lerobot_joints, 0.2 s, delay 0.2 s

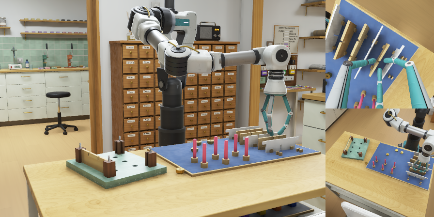R joints 63 13 -74 84 62 -95 76, 606 24 834, 0 0 -100, 98 -18 0, 28, tips 0 -20 200, 18 10 200, -18 10 199. Torso joints 388. Base. Camera 1464 -1134 1145, -80 58 -16, 59 81 0
{"j1.pos": 63.5, "j2.pos": 13.1, "j3.pos": -73.8, "j4.pos": 83.8, "j5.pos": 61.9, "j6.pos": -95.3, "j7.pos": 75.5, "grip.pos": 16, "thumb_x.pos": 0.0, "thumb_y.pos": -20.2, "thumb_z.pos": 199.8, "index_x.pos": 17.9, "index_y.pos": 10.5, "index_z.pos": 200.0, "middle_x.pos": -17.7, "middle_y.pos": 10.4, "middle_z.pos": 199.5, "t1.pos": 387.7, "forward.pos": 0.0, "left.pos": 0.0, "turn_left.pos": 0.0}

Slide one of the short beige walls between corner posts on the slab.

{"j1.pos": 62.1, "j2.pos": 12.7, "j3.pos": -74.6, "j4.pos": 82.3, "j5.pos": 60.5, "j6.pos": -93.5, "j7.pos": 74.8, "grip.pos": 16, "thumb_x.pos": 0.0, "thumb_y.pos": -20.9, "thumb_z.pos": 199.8, "index_x.pos": 17.4, "index_y.pos": 10.4, "index_z.pos": 199.5, "middle_x.pos": -17.5, "middle_y.pos": 11.0, "middle_z.pos": 199.4, "t1.pos": 387.7, "forward.pos": 0.0, "left.pos": 0.2, "turn_left.pos": 0.0}
